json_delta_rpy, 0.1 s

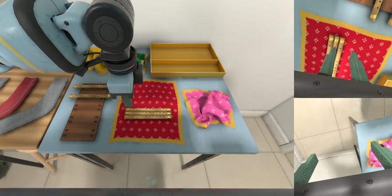R 336 -364 167, 0 0 -100, 0 100 0, 110. L 456 54 68, 0 -1 -100, 100 0 0, 29. Base. Head 0 54. Camera 245 0 363, 58 0 -81, 0 -100 0

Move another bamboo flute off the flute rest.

{"left": {"position": {"x": 6.4, "y": 19.7, "z": 0.8}, "grip": 0.27}}
